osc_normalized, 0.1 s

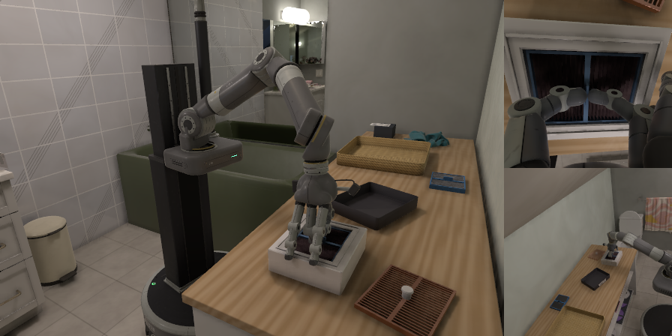R 724 -151 64, 13 -6 -99, 17 -98 8, 0, tips 0 -14 157, 30 113 167, 0 10 160, -30 113 166. Base. Camera 1095 -786 509, -65 69 -33, 73 68 -3

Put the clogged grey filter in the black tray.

[0.000, -0.002, 0.025, 0.000, 0.000, 0.000, 0.99, 0.000, 0.000, 0.000, 0.000, 0.015, -0.007, 0.000, 0.000, 0.000, 0.000, 0.000, 0.000, 0.000, 0.000, 0.000]
